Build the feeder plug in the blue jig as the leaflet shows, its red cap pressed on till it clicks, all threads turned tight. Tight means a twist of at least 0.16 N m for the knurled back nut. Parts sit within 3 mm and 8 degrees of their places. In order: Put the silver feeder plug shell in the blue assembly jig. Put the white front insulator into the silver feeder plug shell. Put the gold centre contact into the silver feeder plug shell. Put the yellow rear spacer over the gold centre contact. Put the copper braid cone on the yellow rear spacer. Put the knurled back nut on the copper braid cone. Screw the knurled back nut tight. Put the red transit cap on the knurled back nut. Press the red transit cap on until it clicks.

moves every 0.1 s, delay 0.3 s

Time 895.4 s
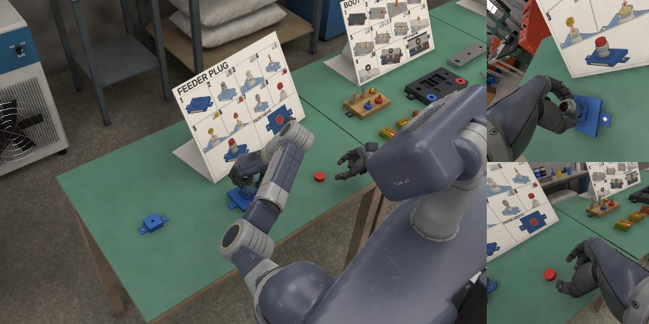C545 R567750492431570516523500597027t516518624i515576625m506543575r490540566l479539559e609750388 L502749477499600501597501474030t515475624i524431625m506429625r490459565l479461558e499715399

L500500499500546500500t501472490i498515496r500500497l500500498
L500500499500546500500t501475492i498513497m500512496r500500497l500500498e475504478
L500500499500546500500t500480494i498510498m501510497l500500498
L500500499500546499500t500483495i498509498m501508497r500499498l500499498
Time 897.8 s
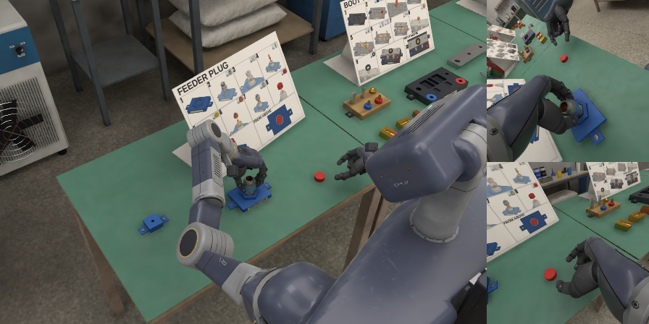C545 R567750491431570516523500597027t516518624i515576625m506543575r490540566l479539559e609750388 L502749477500600501408501460029t515476624i524432625m506431625r490457556l478459551e479707394

Lt500474492i498512497m500511496
Lt500475493
Lt500477494i498510497m500509497
L501501499t500490498i499505499m500504499
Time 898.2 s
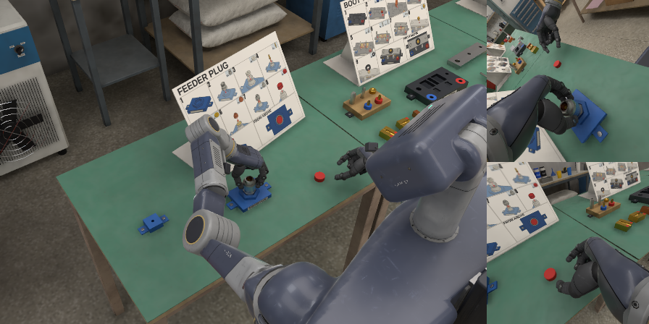C545 R567750491431570516523500597027t516518624i515576625m506543575r490540566l479539559e609750388 L502749477501600501404501473029t515476624i524432625m506431625r490457556l478459551e482703397

Lt500500499i500499500m500499500
L501500499500494501500t500501500i500498500m500498500
L501500499500486501500t500502500i500497500m500497500
L500500499499476500500t500502500i500496500m500496500e485518479
L500500498499467500500t500502500i500497500m500498500
L501499498500463500500
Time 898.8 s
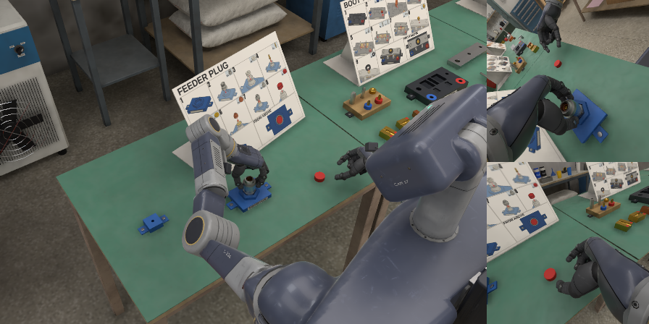C545 R567750491431570516523500597027t516518624i515576625m506543575r490540566l479539559e609750388 L502749477500600501405500470034t516479624i524431625m506430625r490457556l478459551e481704396

L501499499501463500500r500501502l501502502
L500499499501468500500t500499500r500502506l500502505
L500499499500475500500r500501505
L501499499500485500500r500501503
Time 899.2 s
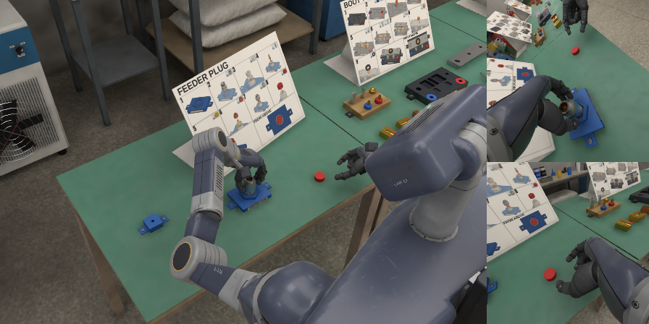C545 R567750491431570516523500597027t516518624i515576625m506543575r490540566l479539559e609750388 L502750477500600500428500431039t515481624i524427625m506427625r490457556l478459551e475714386

Lt500499500m500499500r500502503l500499503
Li499500500r500502504l500499503
Lt500498500i499502500m500501500r500500505l501500504
Lt500495500i500505500m500504500r500499503
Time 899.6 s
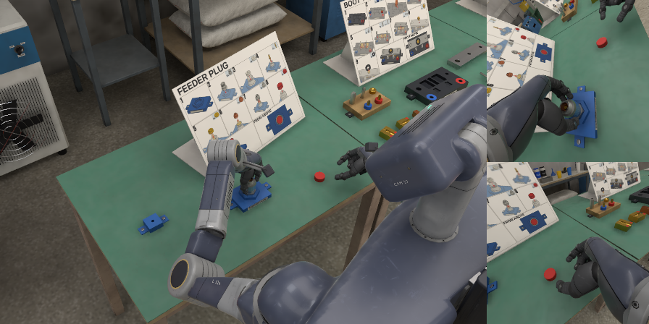C545 R567750491431570516523500597027t516518624i515576625m506543575r490540566l479539559e609750388 L502749477499600500458500409038t515481624i524427625m506427625r490459561l478461555e474719381

Li500505500l501501501
L500499499t499500500i500505500m500504500
Lt500497500i500501500m500501500
Lt501479495i499509498m500508497r500500498l500500498
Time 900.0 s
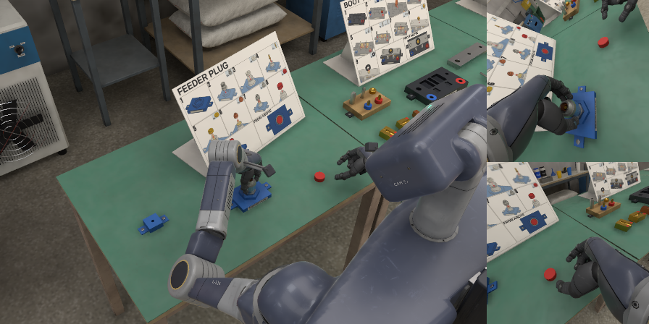C545 R567750491431570516523500597027t516518624i515576625m506543575r490540566l479539559e609750388 L502749477499600500459500409036t515479624i524429625m506428625r490460566l479460559e474719381

Lt503463487i498516495m499515494r500500497l500500497
Lt505457481i497521493m499519492
Lt504460483i497520493r500500497l501500497
L500500499500505500500i497521493m500520492r500500497
L500500499500513500500t504464485i497520493m500519492l501499498
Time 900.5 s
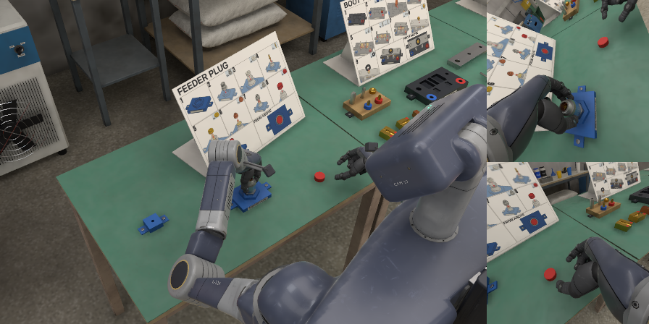C545 R567750491431570516523500597027t516518624i515576625m506543575r490540566l479539559e609750388 L502749477499600500459500409030t515476624i524432625m506430625r490460564l479461557e474719381

L501501500500518500500t503467487i498518494m500516494r500500497l500499498
L501502499500519500500t502473491i498515496m499513496l500500498
L501502499500519500500t500477493i499512497m500510497r500499497l500500498
L501502499500519500500t497480495i498510498m500508498l500499498
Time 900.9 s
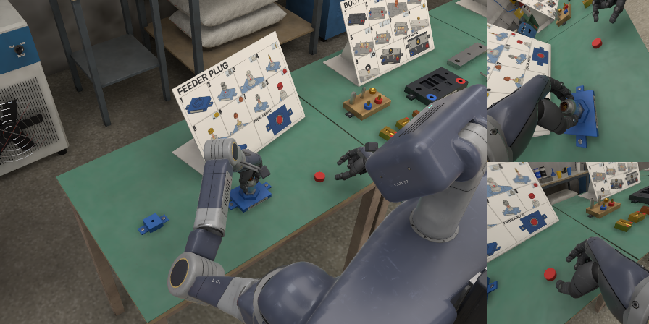C545 R567750491431570516523500597027t516518624i515576625m506543575r490540566l479539559e609750388 L502749477499600501447500415029t516476624i524432625m506431625r490460561l479460555e474718382

L501502498499520500500t494482495m501506498
L502501498499520500500t492481495i499511497r499499498
L502501498500514500500t492478494i499513497m501507498l500499499
Lt492474492i499514496m500510497r499499499
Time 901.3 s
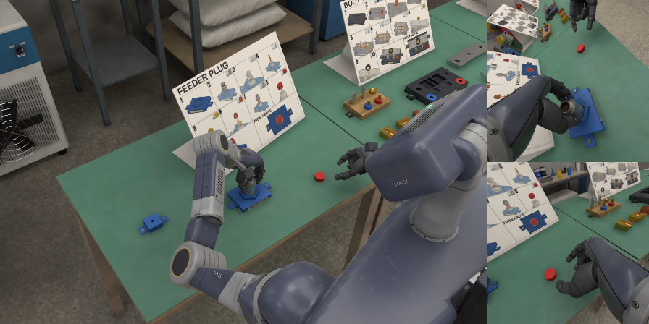C545 R567750491431570516523500597027t516518624i515576625m506543575r490540566l479539559e609750388 L501750477500600501426500433029t521476624i523431626m505433625r491459558l479459552e475714386

L500501499500502500500t492471490i498514496m500512496r500498499
hold
Lt496475492i499512496m500510496
L500500499t496489498i500506499m500505499r500501500
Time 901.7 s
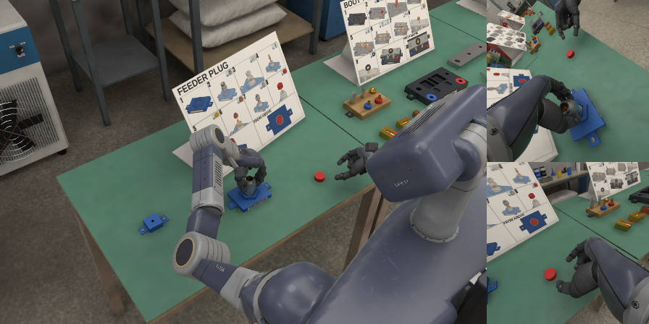C545 R567750491431570516523500597027t516518624i515576625m506543575r490540566l479539559e609750388 L502750477500600501416500445029t521476624i524433625m506432625r490458556l478458551e477711389

Lt500501500i500499500m500499500
L500499499500494500500t500502500i500498500m500498500
L500499499500486500500t499503500i499497500m500497500e494506491
L500499499500477500500t499503500i500497500m500497500
L500499499500469500500
L501499498500470500500i500498500r500500501l500500501
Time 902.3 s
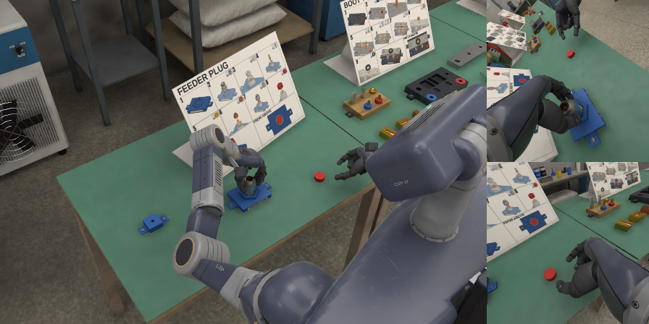C545 R567750491431570516523500597027t516518624i515576625m506543575r490540566l479539559e609750388 L502750477500600500418500443032t522478625i524431626m505431625r490458556l478458551e476712389

L501498498501476500500t497500500i500498500r500500503l500501501
L501499499501486500500t496499500m501499500r500501504l501502505
L500499500500494500500t496499500r500502507l500501503
Lt497499500l501501506
